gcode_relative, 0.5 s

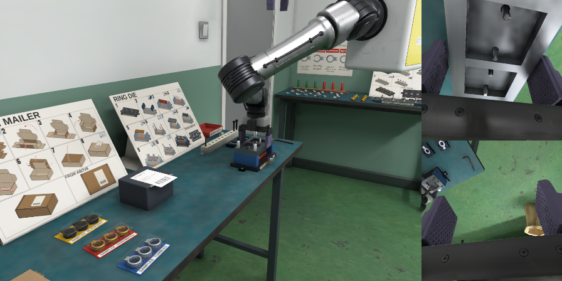R 598 -170 1393, 0 0 -100, 0 -100 0, 94. L 343 272 879, 0 0 -100, -96 -29 0, 94. Base. Camera -418 1217 1271, 69 -65 -31, -68 -73 0

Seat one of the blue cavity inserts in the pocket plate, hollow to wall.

T2 G91 G1 X77.6 Y-32.9 Z36.6 A0.0 B0.0 C0.0 S72.0
